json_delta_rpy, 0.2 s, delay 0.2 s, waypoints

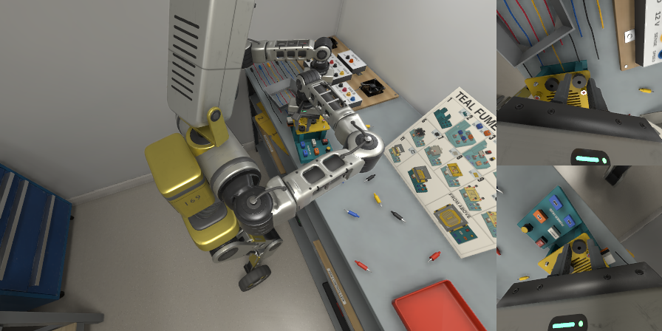R 406 53 955, 0 0 -100, -71 71 0, 30. L 548 159 955, 0 0 -100, 70 -71 0, 30. Base. Camera -21 -414 1640, 20 52 -83, 86 -49 -10

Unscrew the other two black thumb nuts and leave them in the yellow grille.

{"right": {"position": {"x": -0.6, "y": 0.6, "z": 0.2}, "rotation": {"roll": 0.0, "pitch": -0.1, "yaw": 18.5}, "grip": 0.00}, "left": {"position": {"x": -0.2, "y": 0.0, "z": -0.3}, "rotation": {"roll": 0.0, "pitch": 0.0, "yaw": 18.9}, "grip": 0.00}, "base": {"forward": -0.1, "left": 0.0, "turn_left": 0.0}}
